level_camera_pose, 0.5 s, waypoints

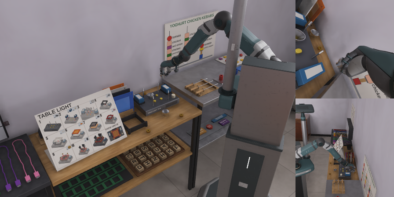R 95 881 1673, -4 96 29, -85 -19 49, 0, tips 15 41 123, 24 56 125, 6 56 125. Base. Camera 1033, -2 54 84, 100 3 0
R524720668496596529415481549000t500500500i500500500m500500500 B500500500

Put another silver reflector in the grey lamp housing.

R514716646492596528409481537000t501515494i499493497m500493497
